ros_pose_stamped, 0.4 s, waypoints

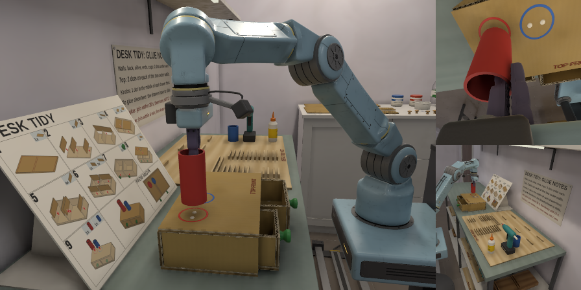R 519 410 1046, -1 -1 -100, 1 -100 1, 3. Base. Camera 378 915 1205, 18 -95 -26, -98 -18 -3
pose: {position: {x: 0.5193, y: 0.4099, z: 1.0459}, orientation: {x: 1.000, y: 0.005, z: -0.003, w: 0.003}}
gripper: {position: 0.0033}
base: {forward: 0.0000, left: 0.0000, turn_left: 0.000}

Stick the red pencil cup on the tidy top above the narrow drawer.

pose: {position: {x: 0.5199, y: 0.4133, z: 1.0450}, orientation: {x: 1.000, y: -0.001, z: -0.002, w: 0.001}}
gripper: {position: 0.0000}
base: {forward: 0.0000, left: -0.0001, turn_left: 0.000}
